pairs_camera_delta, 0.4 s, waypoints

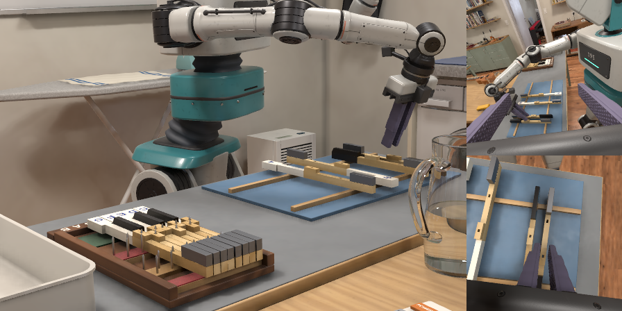R 372 -35 1708, -21 85 49, 77 -16 62, 16. L 357 -486 1948, -51 55 -66, -78 2 62, 128. Base. Camera 423, -3 -98 -22

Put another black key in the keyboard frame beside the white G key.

R: position x=+1 y=+25 z=+5 rotation rx=-0.1 ry=+0.2 rz=+0.0 grip=+10 | L: position x=+0 y=+0 z=+0 | base forward=+0 left=+0 turn_left=+0.0
